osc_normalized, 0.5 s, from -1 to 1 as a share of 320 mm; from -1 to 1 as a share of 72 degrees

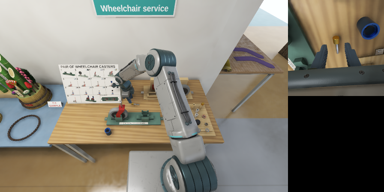R 567 250 59, -2 -16 -99, 99 -12 0, 36. Base. Head 0 51. Camera 0 150 800, 63 0 -78, 0 -100 0

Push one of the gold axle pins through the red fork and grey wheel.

[0.001, -0.005, -0.138, 0.010, 0.000, 0.006, 0.34, 0.000, 0.000, 0.000, 0.000, 0.000]
